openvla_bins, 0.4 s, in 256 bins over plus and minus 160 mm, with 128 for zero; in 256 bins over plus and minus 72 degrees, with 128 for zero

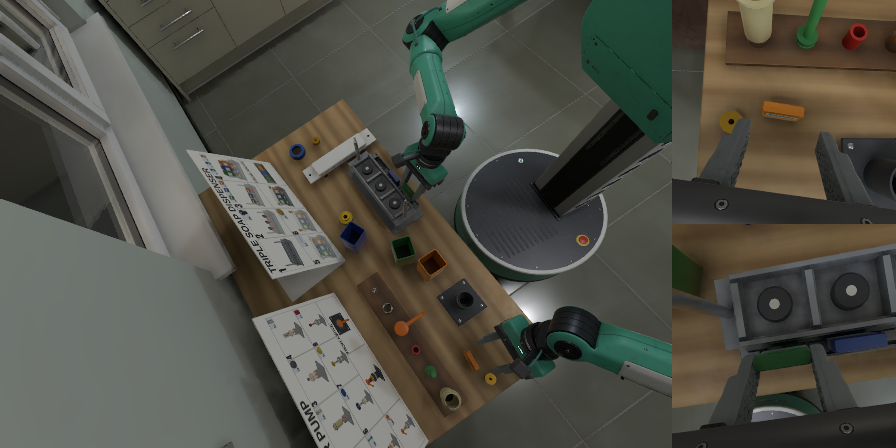R 200 -95 916, -15 49 86, -54 -77 35, 43. L 348 294 765, -32 49 81, -41 -84 35, 55. Camera 958, -17 -31 -94

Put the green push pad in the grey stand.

130 133 143 128 129 128 77 128 128 128 128 128 128 127
